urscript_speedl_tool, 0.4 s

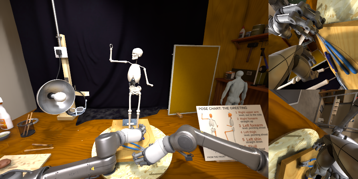R 52 450 443, -34 57 75, -79 26 -56, 79, tips 11 3 134, 25 99 135, 7 99 135, -11 99 131. L 11 392 550, 10 21 97, -99 -3 11, 24, tips 15 -31 134, 25 -71 136, 6 -71 136, -11 -72 131. Base. Head 0 15. Camera 541, 0 26 96, 100 0 0

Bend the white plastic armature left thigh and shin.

speedl(in_tool([0.002, -0.009, 0.013, -0.02, 0.00, -0.01]), a=5) # right
rq_move(61) # right
set_thumb([0.000, 0.000, 0.000]) # right
set_index([0.000, 0.000, 0.000]) # right
set_middle([0.000, 0.000, 0.000]) # right
set_ring([0.000, 0.000, 0.000]) # right
speedl(in_tool([0.000, 0.000, 0.000, 0.00, 0.00, 0.00]), a=5) # left
rq_move(195) # left
set_thumb([0.000, 0.000, 0.000]) # left
set_index([0.000, 0.000, 0.000]) # left
set_middle([0.000, 0.000, 0.000]) # left
set_ring([0.000, 0.000, 0.000]) # left
set_base([0.000, 0.000, 0.000])
set_head([0.00, 0.00])
